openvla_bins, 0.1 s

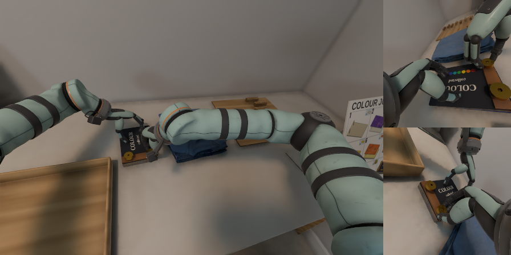R -123 71 517, -13 72 68, -70 -55 46, 15, tips 14 24 104, 17 54 105, 3 50 104. L -195 26 562, 18 84 51, -64 49 -59, 50, tips 16 -10 104, 18 -73 105, 5 -72 104. Base. Head -24 26. Camera 453, 13 -73 -68

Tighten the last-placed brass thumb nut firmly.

128 128 128 128 128 128 0 125 120 133 128 133 130 128 129 128 128 128 128 128 128 128 173 128 128 128 128 128 128 128 128 128 128 128 128 128 128
